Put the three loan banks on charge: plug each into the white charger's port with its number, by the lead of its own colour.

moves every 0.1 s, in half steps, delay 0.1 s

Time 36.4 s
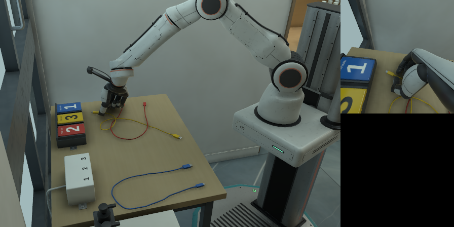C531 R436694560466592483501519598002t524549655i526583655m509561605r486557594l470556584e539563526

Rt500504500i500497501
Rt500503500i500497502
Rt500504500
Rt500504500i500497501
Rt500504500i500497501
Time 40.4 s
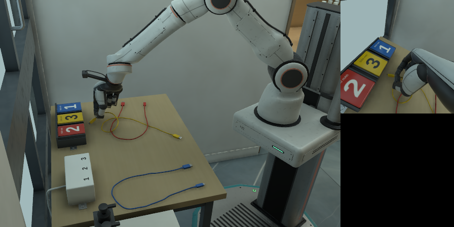C531 R436686539480595476469518593000t524558655i527573656m509564589r485562579l469559572e545556519

R506500502473502522500t503517491i503486492
R506500505475502523500t503519489i503485490
R507500504478502520500t504520488i504483489
R505500504480500517500r500500501
R502498501486500514500r500500501
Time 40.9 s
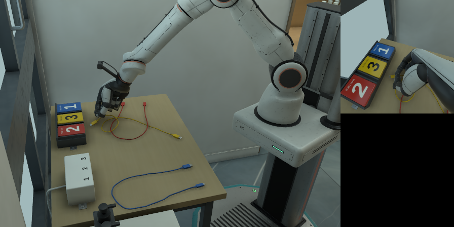C531 R435685538462582456466532589000t523559655i527573656m509564589r485562579l469559572e548553525

R499498502492500509500r501500500
Rt504519489r500500499
hold
Ri503484490
Rt504515491i503487492m500501498r500502497l500501498
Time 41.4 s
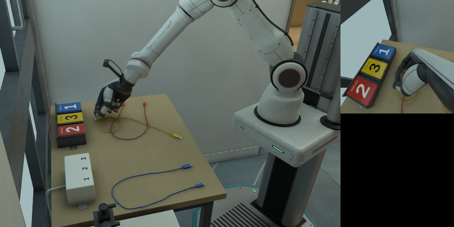C531 R435685538457576451464535586000t523559655i527573656m509564589r486561579l469559572e549553527

Rt503510494i502492495m500501496r500501497l500501497
R503498500500500500500t502505496i501496497r500501497
Rt501503497i501499498l500500499
R504494501504498498500t501498498i500503500m500498505r500499502l501498502
R507490504508494496500t501491500i499510501m500498509r500497508l501497507
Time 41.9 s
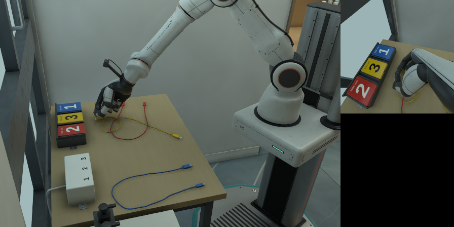C531 R435685538457576451464535586000t523558654i527574655m509565585r486562576l468560569e549553528

R510486506510494495500t501488501i499513502m500498518r500495517l502495511
R514484512512494492500t500491501i498510501r500497514l501497511
R517480514516496490500t500496501i499504501m500500510l501499507
R518480516519498490500t499500500i499500500l500501504
R520482517521502491500t500501500l501500502
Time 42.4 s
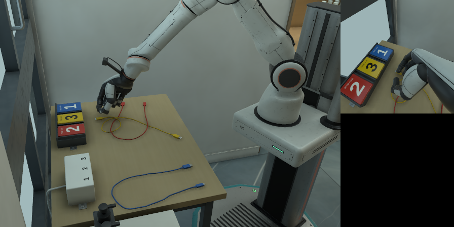C531 R439682542465584459462528588007t524546655i526588657m509562605r486557593l469555583e551550526

R523490517522504492500
R524498518524506494500
R523506517525508495500t500501500
R518514513523508498500
R514518509518504500500
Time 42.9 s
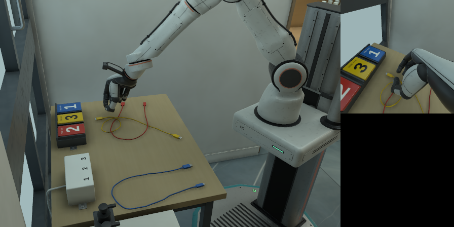C531 R444681548469593479467510594006t524547654i525587657m509562605r486557594l470555584e553548523

R514524509514504499500t500501500
R510522506508502499500
hold
R503502503
hold
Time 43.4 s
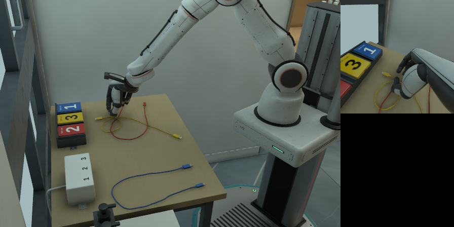C531 R446686550469594487469502595005t524548654i525587657m509562605r486557594l470555584e550551521

R503498500
R498504499500502500500
R487518497
R480530496500502500500
R483530496
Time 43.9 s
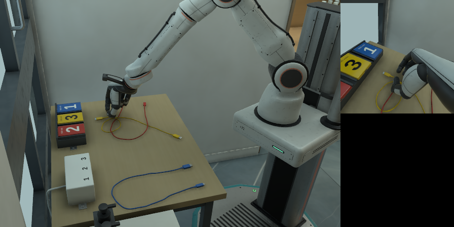C531 R444689550469594488470503595005t524548654i525587657m509562605r486557594l470555584e549552521

R488526498502502501500
R496522499
R498518499
Ri500499500
Ri500498500
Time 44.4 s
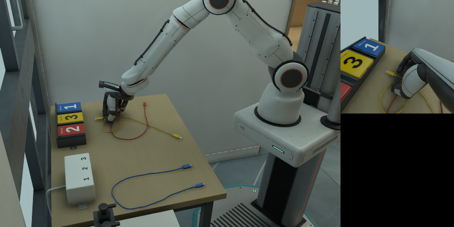C531 R442695550468594488471502596005t524548653i525587657m509562605r486557594l470555584e543557521

Rt501500502
Ri500498500
Rt501498501i500496500
Ri501495500
Ri501495500
Ri500495500
R501506498i500495500
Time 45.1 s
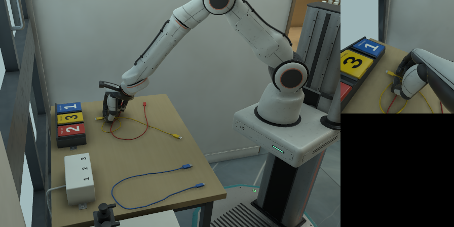C531 R442695550468594488471502596002t524548653i526581657m509562605r486557594l470555584e543558521

Ri500495500
Ri501495500
Ri501495500
Rt500501501i500498499
Rt501509499i501493496m500500498r500500498l500501498
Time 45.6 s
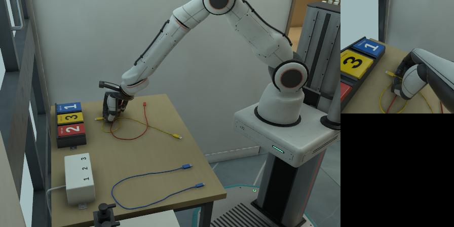C531 R442695550468594488471502596000t524548653i527573657m509562605r486557594l470555584e543558521

Rt502516495i503487491m500499495r500500496l501500496
Rt503520493i504484490r500500496l501501496
Rt502518493i503484490m500500495r500500496l501501496
Rt502516494i503486491m500500495r500500496l501501496
Rt502513495i503488493r500500496l500501497
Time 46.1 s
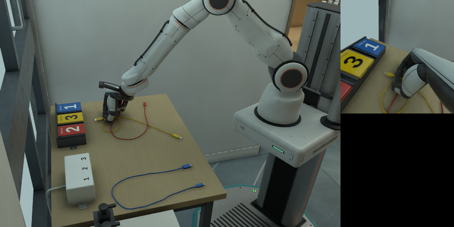C531 R442695550468594488471502596000t525553653i527569655m510561600r486557589l470556580e543558521

Rt501511496i502491494m500500496r500501496l500501497
Rt501508498i502493496m499501497
R503500500t500505499i501496497m499501499r499502499l500501500
R504482498502500501500t500503500i500497498m500500502r499501502l500499502
R504462495m500500504r499500503l500499503
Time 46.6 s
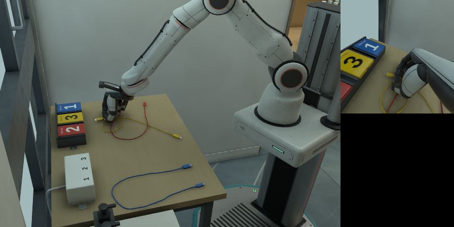C531 R442695550468594488471502596000t525553653i529570656m509562594r486558584l470558576e543557521

R505446491498502496500m500500504r500500503l501499503
R509444486496504489500r500500502
R511452483493504484500t501504499i501495497m500500502
R514462478488502480500m500500501
R507482470483500477500t501505498i501494497
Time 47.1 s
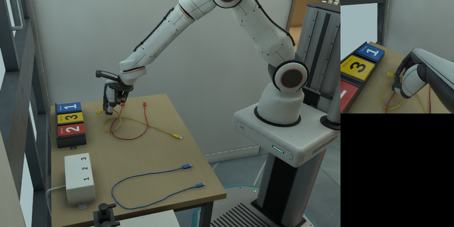C531 R444683547474596487474506596000t524553654i527571656m509562599r486558588l470557579e549551519

R494498466480498478500r500500499
R476512472476498482500t501506498i501493496m500500499
R463516482476498488500l500500499
R462516489483498496500t501507497i502492495
R470512493490500502500t501508497m500501499r500500499
